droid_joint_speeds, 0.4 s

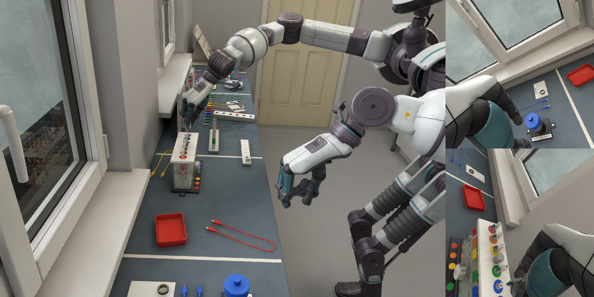R joints 121 24 -106 83 75 -39 8, 883 51 219, 28 -12 -95, 54 84 5, 0, tips 21 43 153, 24 70 155, 8 55 83. L joints 107 105 -77 120 70 -65 42, 525 626 307, 0 1 -100, -93 -38 0, 15, tips 22 -34 153, 23 -83 155, 9 -54 93. Torso joints 472. Base. Camera 643 1279 777, 8 -88 -48, -99 -11 4

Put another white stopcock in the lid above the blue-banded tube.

[-0.04, -0.04, 0.01, -0.07, -0.03, 0.01, 0.01, 1.00, 0.004, 0.003, 0.000, 0.000, 0.000, 0.000, 0.000, 0.000, 0.000, 0.00, 0.00, 0.00, 0.00, 0.00, 0.00, 0.00, 0.88, 0.000, 0.000, 0.000, 0.000, 0.000, 0.000, 0.000, 0.000, 0.000, 0.000, 0.000, 0.000, 0.000]
